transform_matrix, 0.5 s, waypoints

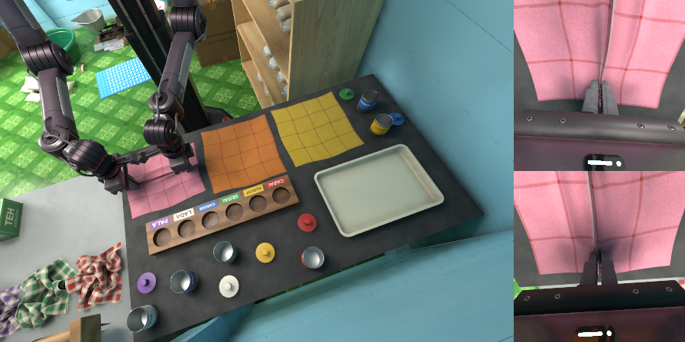R 503 -142 13, 0 0 -100, 100 7 0, 5. L 493 46 13, 0 0 -100, -100 -7 0, 4. Base. Camera 892 238 693, -42 4 -91, 26 96 -8
right matrix: -0.070 0.998 -0.001 0.503 0.998 0.070 0.001 -0.142 0.001 -0.001 -1.000 0.013; gripper: 0.005
left matrix: 0.068 -0.998 0.000 0.493 -0.998 -0.068 -0.005 0.046 0.005 0.000 -1.000 0.013; gripper: 0.004
base: 0.000 0.000 0.000

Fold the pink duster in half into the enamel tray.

right matrix: -0.070 0.998 0.001 0.503 0.998 0.070 0.001 -0.142 0.001 0.001 -1.000 0.011; gripper: 0.007
left matrix: 0.062 -0.998 0.000 0.492 -0.998 -0.062 0.004 0.048 -0.004 -0.001 -1.000 0.010; gripper: 0.000
